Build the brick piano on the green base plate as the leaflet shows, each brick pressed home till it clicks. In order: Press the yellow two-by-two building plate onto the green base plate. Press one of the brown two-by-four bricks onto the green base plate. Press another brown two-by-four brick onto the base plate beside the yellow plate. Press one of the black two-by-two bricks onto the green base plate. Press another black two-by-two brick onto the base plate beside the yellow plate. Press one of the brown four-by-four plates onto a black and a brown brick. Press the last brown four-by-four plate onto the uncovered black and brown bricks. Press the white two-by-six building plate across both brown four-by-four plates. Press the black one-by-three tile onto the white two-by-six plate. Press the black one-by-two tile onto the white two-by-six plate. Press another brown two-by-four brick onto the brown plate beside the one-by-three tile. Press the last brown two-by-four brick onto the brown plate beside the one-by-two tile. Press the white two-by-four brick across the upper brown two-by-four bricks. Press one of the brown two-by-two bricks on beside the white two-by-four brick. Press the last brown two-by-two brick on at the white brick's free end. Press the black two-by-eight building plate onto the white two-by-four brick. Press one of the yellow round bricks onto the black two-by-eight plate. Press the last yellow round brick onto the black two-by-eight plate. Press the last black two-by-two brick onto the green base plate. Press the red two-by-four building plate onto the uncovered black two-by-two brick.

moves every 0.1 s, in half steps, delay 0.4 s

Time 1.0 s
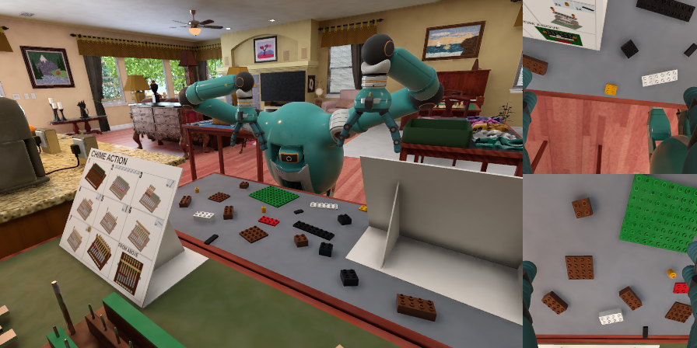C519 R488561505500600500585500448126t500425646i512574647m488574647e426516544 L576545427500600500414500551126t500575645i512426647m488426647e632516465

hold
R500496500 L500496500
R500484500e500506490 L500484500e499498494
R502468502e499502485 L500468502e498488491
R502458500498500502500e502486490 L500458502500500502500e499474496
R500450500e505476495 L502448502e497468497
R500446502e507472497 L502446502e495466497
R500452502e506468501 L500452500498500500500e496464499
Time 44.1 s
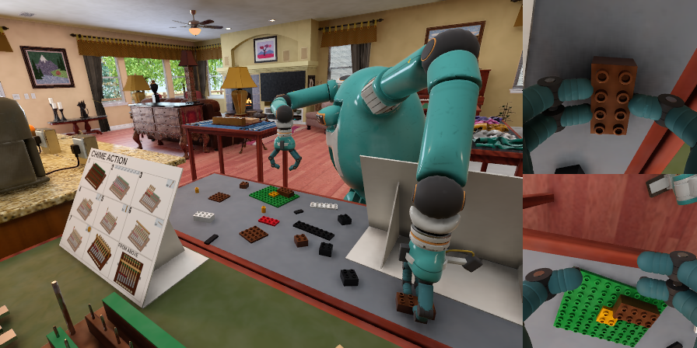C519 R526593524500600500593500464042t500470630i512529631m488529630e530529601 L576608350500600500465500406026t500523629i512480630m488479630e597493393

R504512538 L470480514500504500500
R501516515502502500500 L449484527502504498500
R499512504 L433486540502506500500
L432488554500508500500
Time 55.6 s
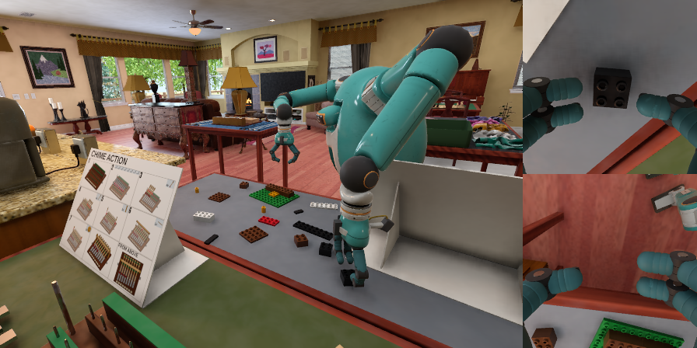C519 R528594546500600500592500461042t500470630i512529631m488529630e535529620 L549605370500600500500500400042t500530629i512471630m488471630e593493393

hold
Lt500495500i500504500m500504500
Lt500494500i500505500
Li500505500m500505500
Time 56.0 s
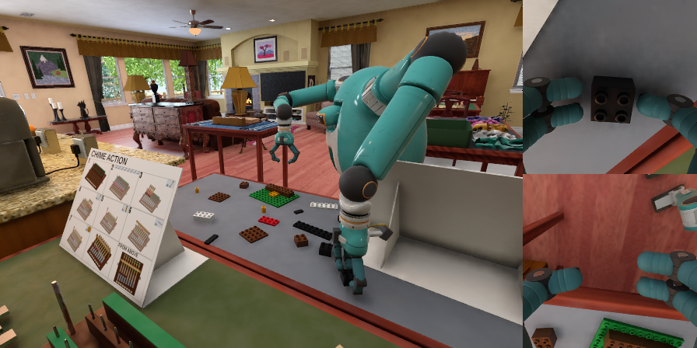C519 R528594546500600500592500461042t500470630i512529631m488529630e535529620 L550610370500600500500500400042t500530629i512471630m488471630e592495393

Li500505500m500505500
Li500505500m500504500
Lt500501500i500505500m500505500
Li500501500m500501500
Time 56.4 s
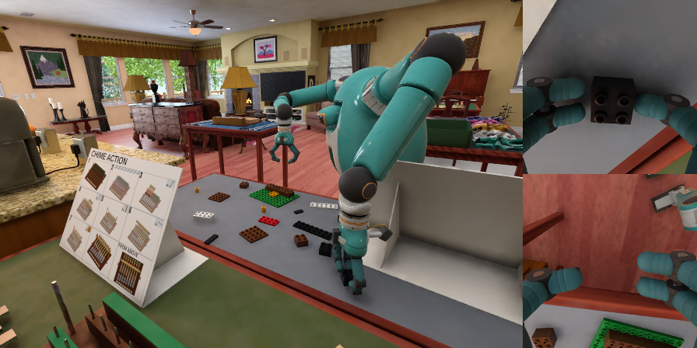C519 R528594546500600500592500461042t500470630i512529631m488529630e535529620 L550610370500600500500500400034t500525629i512475630m488474630e592495393

Lt500496497i500503498m500503498
Lt500491496i500505497m500505498
Lt500490496i500506497m500506497
Lt500490496i500508497m500508497
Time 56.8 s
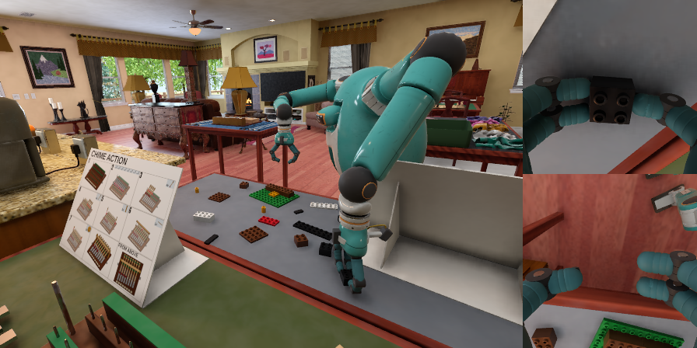C519 R528594546500600500592500461042t500470630i512529631m488529630e535529620 L550610370500600500500500400029t500525630i512479631m488479630e592495393

hold
hold
R498500489 Lt500490496
R499502477 L500498500
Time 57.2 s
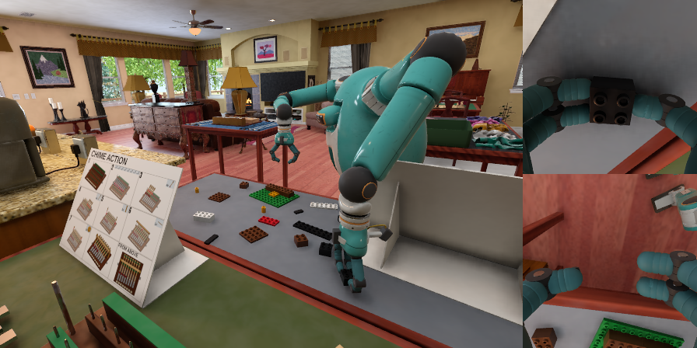C519 R528594546500600500592500461042t500470630i512529631m488529630e535529620 L550610370500600500500500400027t500523628i512480630m488479630e592495393

R498504454
R497506434 L500496500
R495506415500502500500 L500496500
R494506400 L500492500
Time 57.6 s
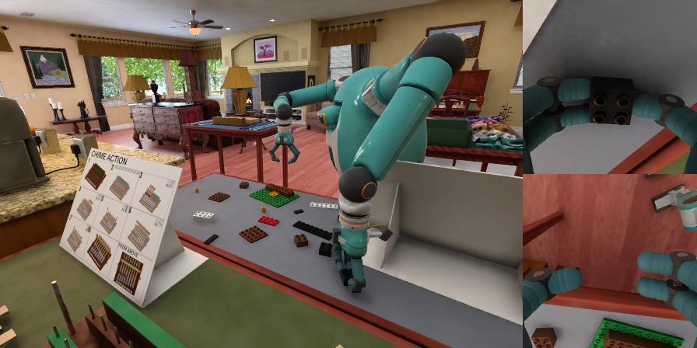C519 R527594545500600500592500461042t500470630i512529631m488529630e534529618 L550610370500600500500500400026t500523629i512480630m488479630e592495393

R495508396500502500500 L498486500500506500500
R495508396 L491478502500512500500
R495506396498502500500 L471470510500522500500
R495506396 L448464519500532500500
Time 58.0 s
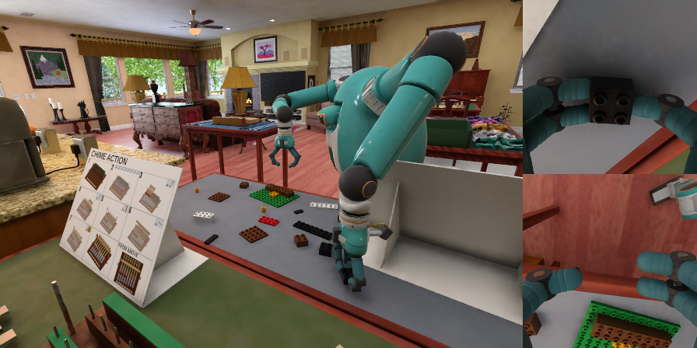C519 R527595529500600500592500460042t500470630i512529631m488529630e530532600 L550609370500600500500500400026t500523629i512480630m488479630e592494393

R495508398500502502500 L428460527500542500500
R496508403500502502500 L413458529500548500500
R496512419 L409458530500550500500
R495518439 L408458534500550500500
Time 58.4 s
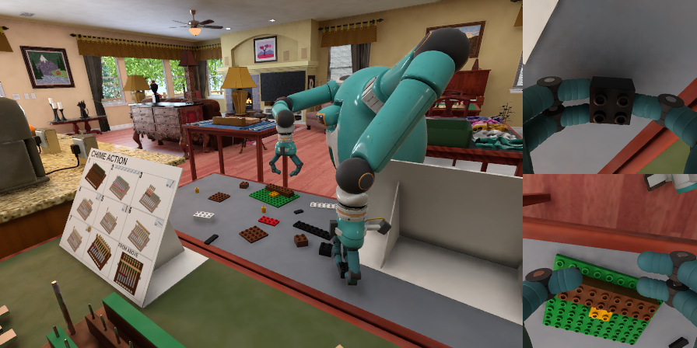C519 R526597506501600500591499459042t500470630i512529631m488529630e531533577 L545603372500600500487500401026t500523629i512480630m488479630e593493394

R497520467498502502500 L408458534500550500500
R498520489 L406458534500550500500
L408460532500548500500e444518514
R500504500500500500500e498494498 L415464530502546502500e441514517
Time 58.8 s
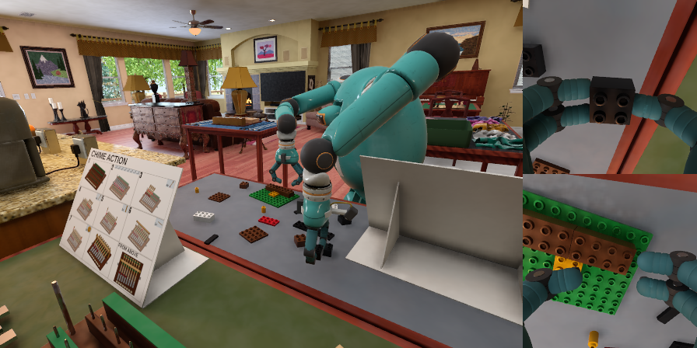C519 R525599486500600501591500458042t500470630i512529631m488529630e537533557 L526594378500600500452500412026t500523629i512480630m488479630e585496394

L431474525500538502500
L448488519500528500500
L471504510500520500500
L487512503500512502500
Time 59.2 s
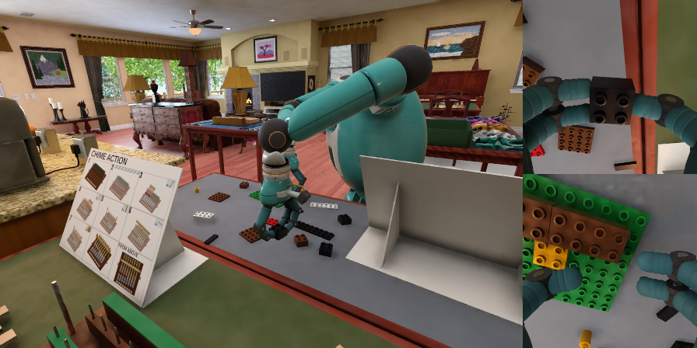C519 R525603483500600500590500457042t500470630i512529631m488529630e538534556 L506585385500600500423500436026t500523629i512480630m488479630e572501396

L498512500
hold
L500500500500500500500
L500500500
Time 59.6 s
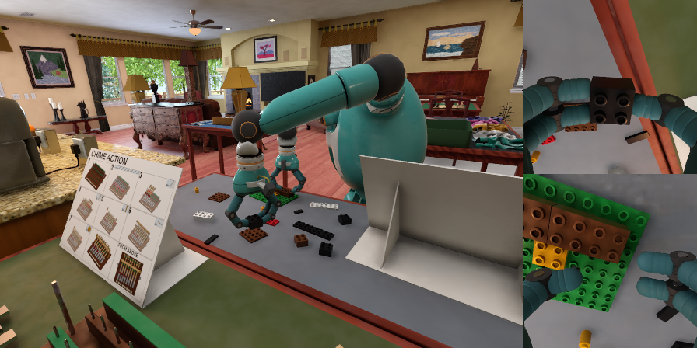C519 R525603483500600500590500457042t500470630i512529631m488529630e538534556 L496583388500600500412500453026t500523629i512480630m488479630e566503399

B500500501
B500500507
B501500518
B501501532
B501502544
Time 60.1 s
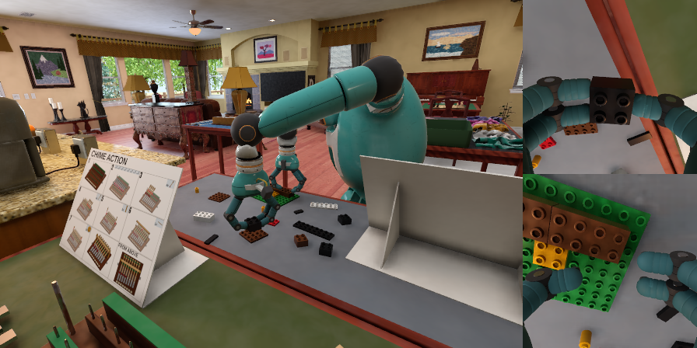C519 R525603483500600500591500457042t500470630i512529631m488529630e538534556 L496584388500600500412500453026t500523629i512480630m488479630e566504398

B502502555
B502502563
B502502569
B502502573
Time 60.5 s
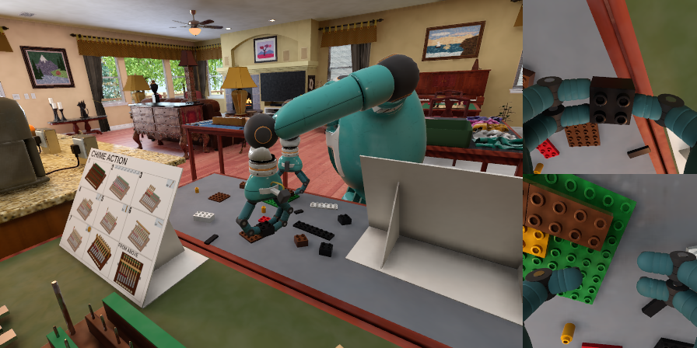C519 R529603475500600500594500466042t500470630i512529631m488529630e535534549 L509584378500600500416500446026t500523629i512480630m488479630e578504395

B503502574
B503503573
B502503569
B502502563
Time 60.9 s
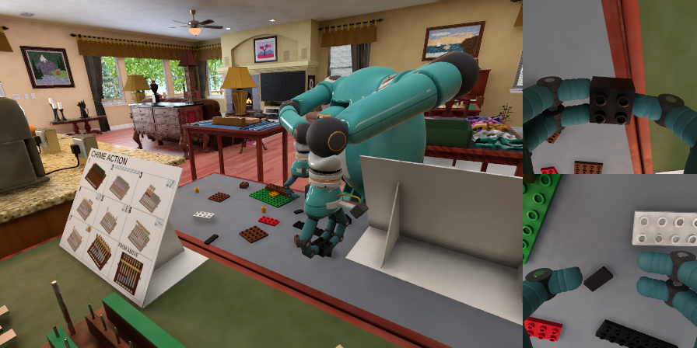C519 R541603458500600500599500486042t500470630i512529631m488529630e532534531 L542584359500600500429500429026t500523629i512480630m488479630e606504390

B501501554
B501501544
B501501533
B501501520
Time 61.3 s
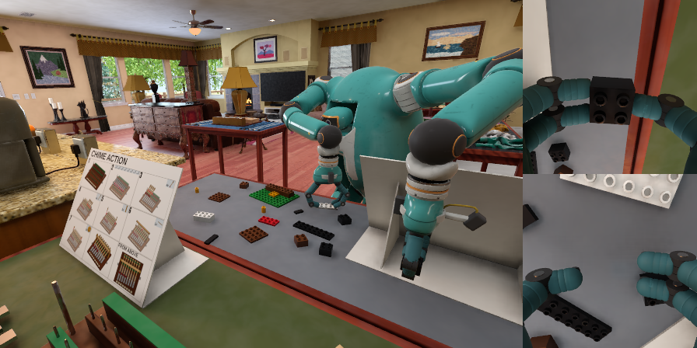C519 R557603444500600500600500507042t500470630i512529631m488529630e533534513 L579584347500600500446500416026t500523629i512480630m488479630e635504390

hold
hold
hold
hold
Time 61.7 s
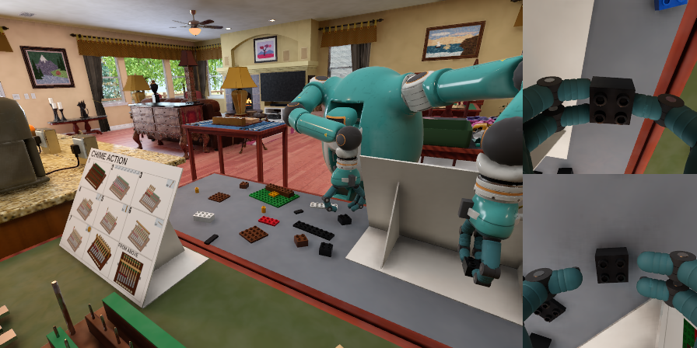C519 R566603438500600500598500518042t500470630i512529631m488529630e534534505 L598584344500600500455500411026t500523629i512480630m488479630e649504393

hold
R501502494
R502504492
R502512492
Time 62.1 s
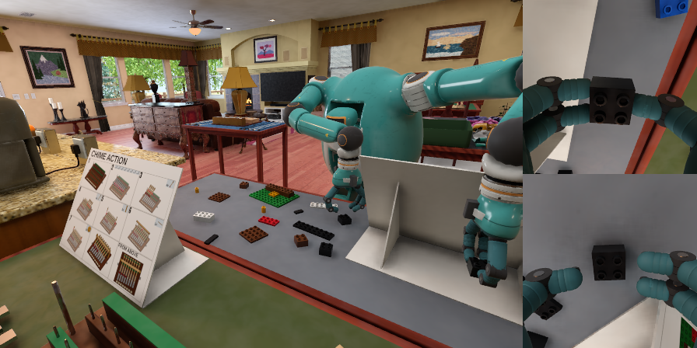C519 R566603438500600500598500518042t500470630i512529631m488529630e534534505 L598584344500600500455500411026t500523629i512480630m488479630e649504393

R499520494500502500500
R501528496
R500530498
R500524500
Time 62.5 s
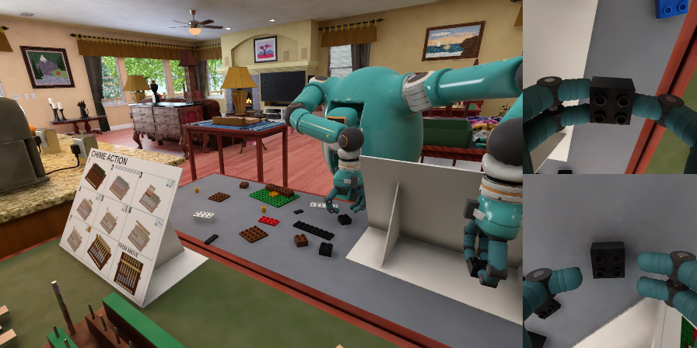C519 R566604437500600500598500518042t500470630i512529631m488529630e536534504 L598584344500600500455500411026t500523629i512480630m488479630e649504393

R500514500
R500506500
R500502500
Rt500505500i500496500m500496500
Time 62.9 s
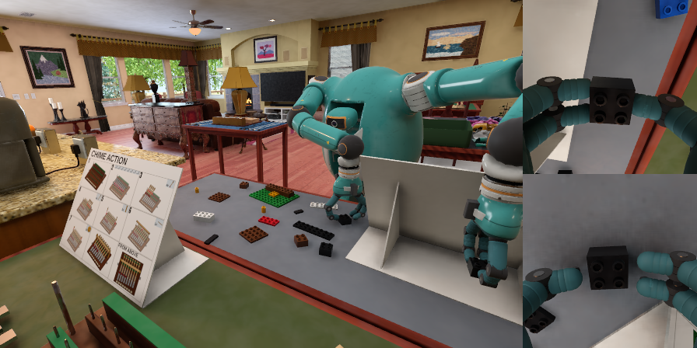C519 R566610436500600500599500517042t500470630i512529631m488529630e538537504 L598584344500600500455500411026t500523629i512480630m488479630e649504393

Rt500506500i500495500m500495500
Ri500495500m500495500
Rt500503500i500495500m500495500
Ri500495500m500495500
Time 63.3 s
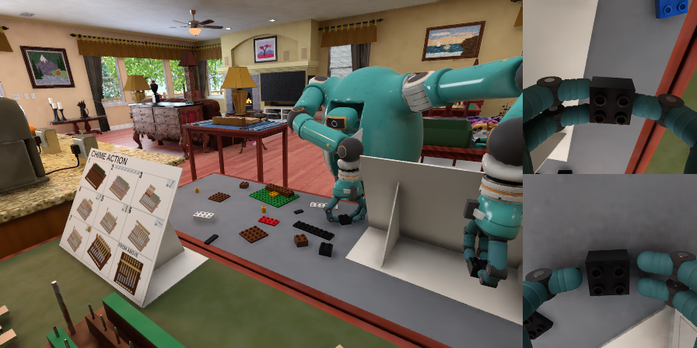C519 R566611436500600500599500517040t500471630i512528631m488528630e538538504 L598584344500600500455500411026t500523629i512480630m488479630e649504393

Rt500502500i500495500m500495500
Rt500499499i500499499m500499500
Rt500504497i500497498m500497498
Rt500508496i500494497m500494497
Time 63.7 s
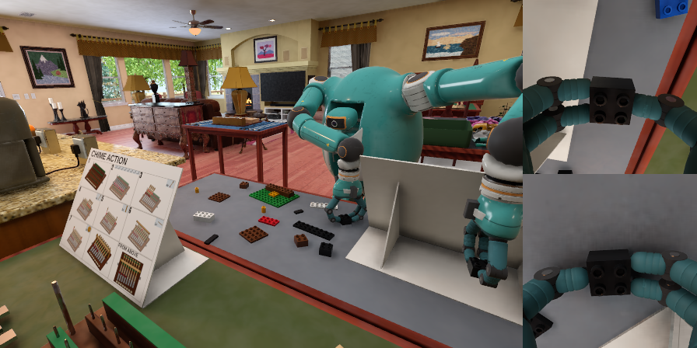C519 R566611436500600500599500517029t500476630i512522631m488522631e538538504 L598584344500600500455500411026t500523629i512480630m488479630e649504393

Rt500509496i500493497m500493497
Rt500510496i500491497m500492497
hold
Rm500492497
hold
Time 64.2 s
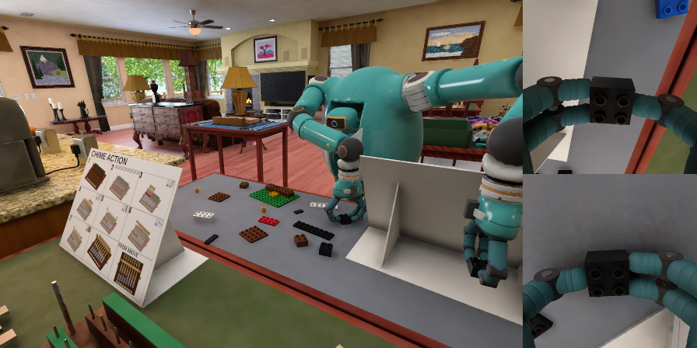C519 R566611436500600500599500517027t500476629i512521630m488521630e538538504 L598584344500600500455500411026t500523629i512480630m488479630e649504393

hold
hold
R500498500
hold
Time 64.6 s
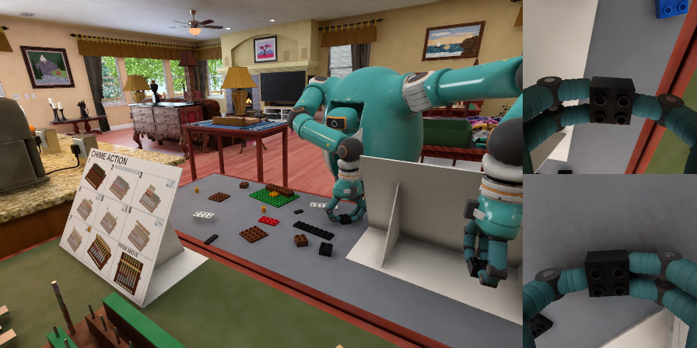C519 R566611436500600500599500517026t500477629i512520630m488520630e538538504 L598584344500600500455500411026t500523629i512480630m488479630e649504393

R500496500
R500494500
R500492500
R500490500500506500500
R498488502500512500500 L498500502
R490482508500524500500 L492500506500504500500
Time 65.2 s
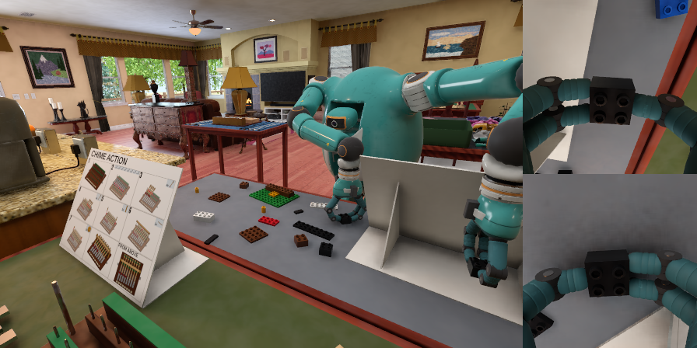C519 R566610436500600500599500517026t500477629i512520630m488520630e538537504 L598584344500600500455500411026t500523629i512480630m488479630e649504393

R480476516500536500500 L480502514500508500500
R466476525500546500500 L463504526500514500500
R456478533500556500500 L445508541500522500500
R453480536500562500500e447494535 L426510555500530500500
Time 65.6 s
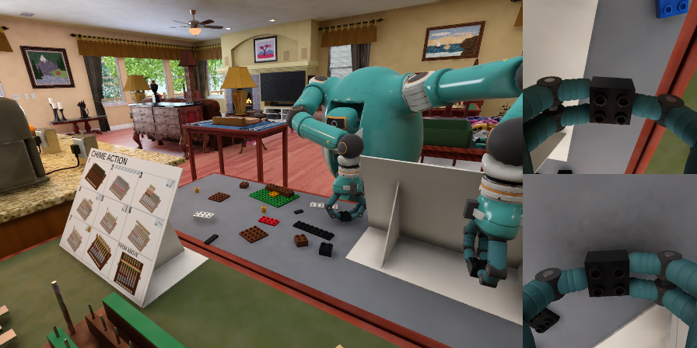C519 R565607437500600500600500507026t500477629i512520630m488520630e536536504 L597584345500600500454500411026t500523629i512480630m488479630e649504393

R452480538500562500500 L411510564500534500500
R450480538500562500500 L404512570500538500500
R450480538500562498500 L403512574500540502500
R450480538500562498500 L407512575500538502500
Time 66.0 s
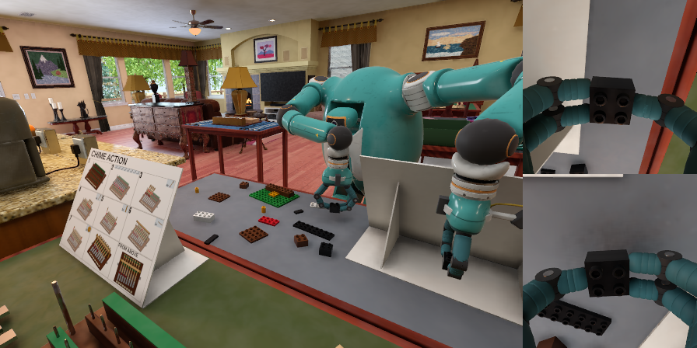C519 R557602444500600500594500467026t500477629i512520630m488520630e525535511 L585586353500600500440500420026t500523629i512480630m488479630e644505392

R450478538502564500500 L413512576500538500500
R450478538502564500500 L416512581502538500500e431512507
R453480536500562500500 L417510584502538500500e430510509
R452480538500562500500 L427510584500536502500e438512510
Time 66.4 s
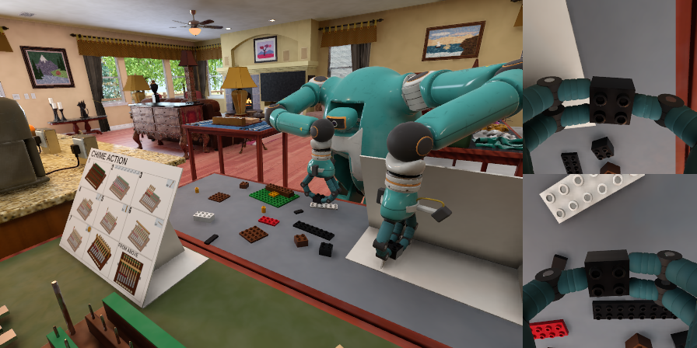C519 R545597452500600499569499427026t500477629i512520630m488520630e515536520 L564588369500600499420499440026t500523629i512480630m488479630e631509391

R452482538500562498500 L438512584500534500500e442514513
R451478536500562500500 L445504580500530502500
R450482538500564500500 L453510580500530502500
R450482540500564500500 L459510581500530500500
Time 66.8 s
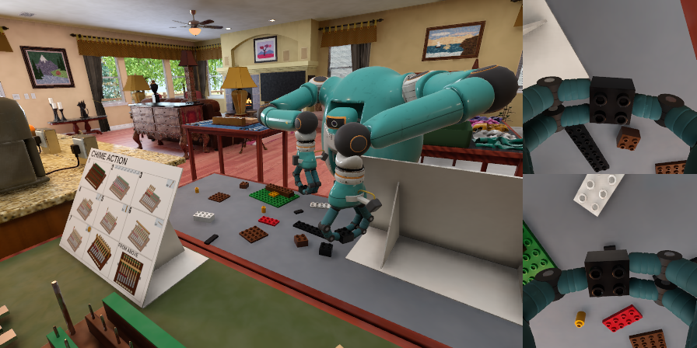C519 R535593460500600500527500404026t500477629i512520630m488520630e508536530 L546591387500600500406500466026t500523629i512480630m488479630e616512393

R450480538500562500500e476492544 L464506586502530500500
R450482538502562500500 L472504588502530500500
R450482538502562500500 L477504591500530500500
R450480538500562500500 L481506602500532500500
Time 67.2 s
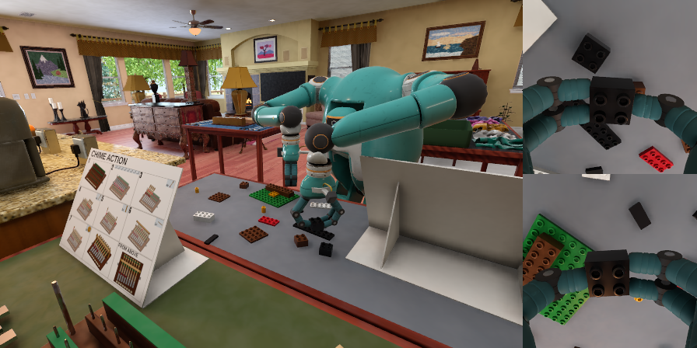C519 R524588469500600499478499402026t500477629i512520630m488520630e502536540 L534593404500600500401500489026t500523629i512480630m488479630e605514397

R450482540500562500500 L484508613500536500500
R450484540500562500500 L485506620500540502500e442504536
R450482538500562500500 L484506622500540500500e439504543
R450482538500562500500 L484506624502540500500t500491497i500509497m500509497e435508551
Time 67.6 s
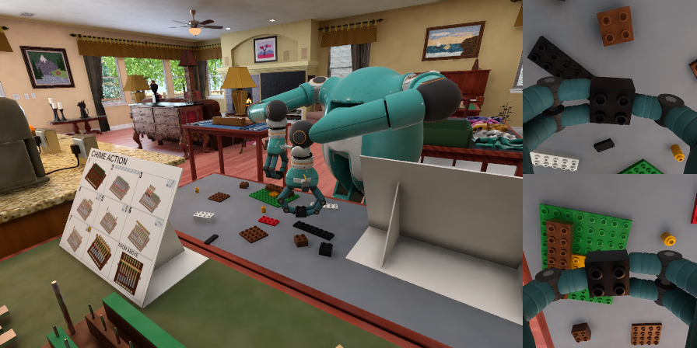C519 R512584477500600500436500423026t500477629i512520630m488520630e497535549 L528594425500600500401500513026t500523629i512480630m488479630e595516401

R450484538500564500500e486478542 L484506622502540500500
R452482538500564500500e486466542 L486506616500538500500
R450480538500562500500e491474541 L486506608500534500500
R450482538500562500500 L488510588502528500500
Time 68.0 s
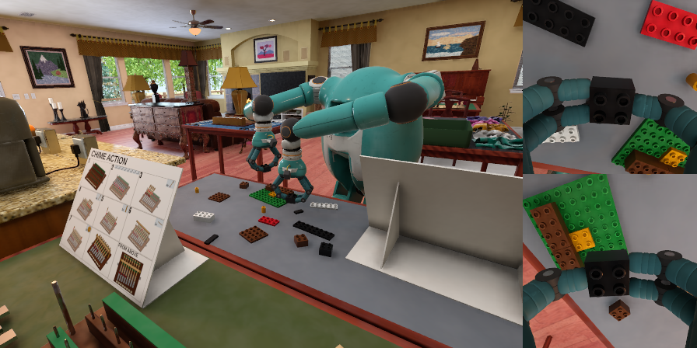C519 R501580486500600500408500462026t500477629i512520630m488520630e495534559 L524596452499600500410500543026t500523629i512480630m488479630e582518410

R450484538500562500500 L493514566502522500500
R450482538500560500500 L494516536500514502500
R455484537500558500500 L497518514500508502500
R460486530500552500500 L500512502502504500500
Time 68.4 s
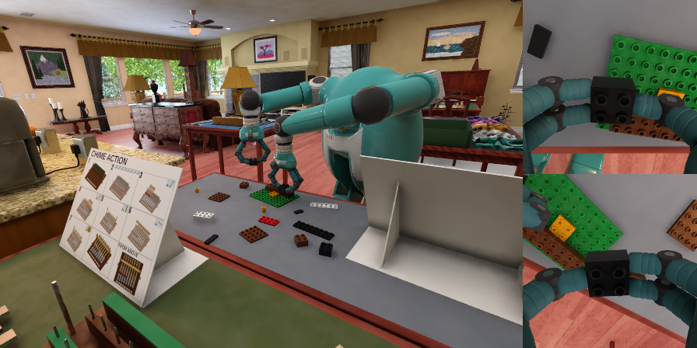C519 R490576494500600500400500509026t500477629i512520630m488520630e493529567 L521598476500600500424500565026t500523629i512480630m488480630e570520423

R468488523500540500500
R480492516500526500500 L500500498500500500500
R487496511502516500500
R493498505502508500500
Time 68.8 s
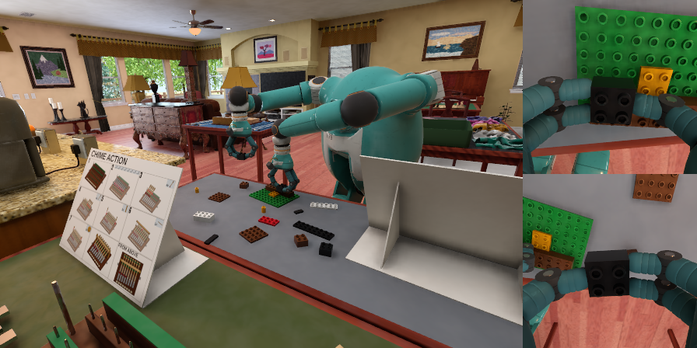C519 R480572502500600500414500551026t500477629i512520630m488520630e492527574 L520601481499600500429499571026t500523629i512480630m488480630e567522427

hold
hold
hold
hold
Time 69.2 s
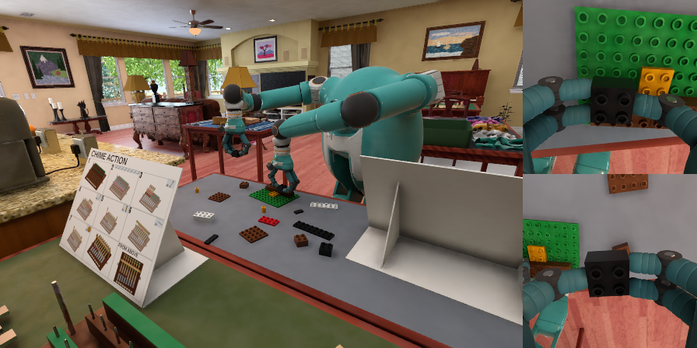C519 R476571504500600500422500563026t500477629i512520630m488520630e492526576 L520601480499600500429499571026t500523629i512480630m488480630e567522427

L500502498498500502500
L501504496
L501506496
L501510496500500502500
L500512498
Rt500509497i500491496m500491496 L500512498
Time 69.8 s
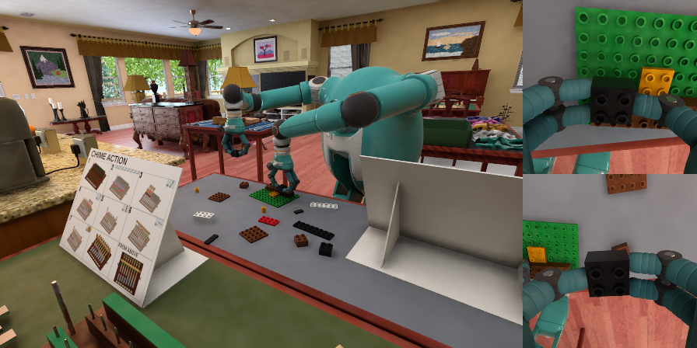C519 R477571504500600501422500563026t500477629i512520630m488520630e492526575 L520601480499600499429500571026t500523629i512480630m488480630e567522427

L500512500
L500510502
L502510502
L502510500
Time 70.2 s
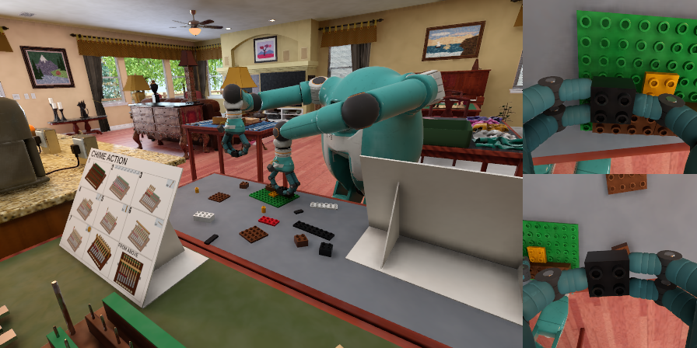C519 R477571504500600500422500563026t500477629i512520630m488520630e492526575 L520603479498600499429499571026t500523629i512480630m488480630e568524427

L502510502
L500508502
L500508500
L500508500
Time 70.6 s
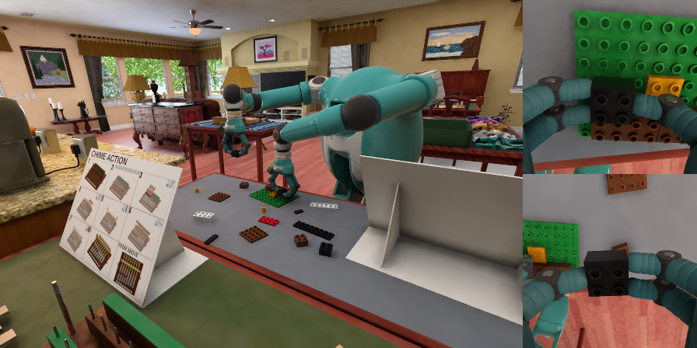C519 R477571504500600500422500563026t500476629i512520630m488520630e492526575 L520606480498600499429499571026t500523629i512480630m488480630e568525427

hold
hold
R500502500498500500500 L502508500
L502512500t500485493i500512494m500511495
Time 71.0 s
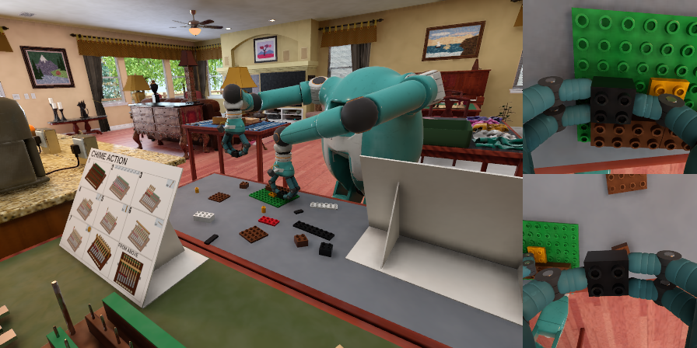C519 R477571504500600500422500563026t500476629i512520630m488520630e492526575 L520607480498600499429499571026t500523629i512480630m488480630e568526427

R500500502 L502516500t500483491i500514493m500513494
L502518500
L502518500
L502518500
